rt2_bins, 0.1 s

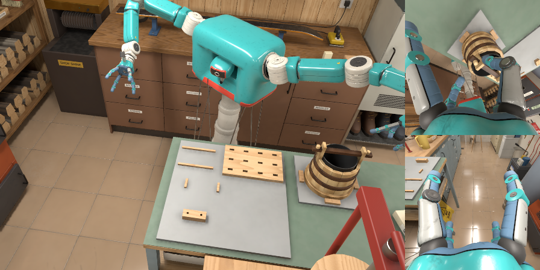R 522 -242 178, 72 60 -35, 27 -70 -66, 126, tips 0 -73 123, 73 0 123, 0 73 123, -73 0 123. L 59 799 283, 18 -20 -96, 79 61 2, 50, tips 0 32 123, 96 0 108, 0 -31 123, -94 0 111. Base. Camera 1152 890 1060, -53 -50 -69, -72 69 5

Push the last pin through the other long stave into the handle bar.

0 128 128 128 128 128 128 0 128 128 128 128 128 128 128 128 128 128 128 128 128 129 129 127 128 129 155 128 128 128 128 128 128 128 128 128 128 128 128 128 128 128
